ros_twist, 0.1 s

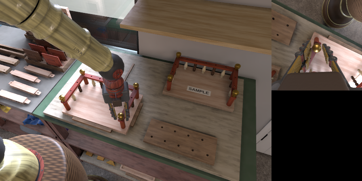R 316 -298 947, 0 0 -100, -23 97 0, 35. Camera -93 -439 1623, 62 11 -77, 11 -99 -5

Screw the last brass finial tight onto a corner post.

twist: {linear: {x: -0.004, y: 0.003, z: 0.001}, angular: {x: 0.01, y: 0.02, z: 2.10}}
gripper: {position: 0.035}
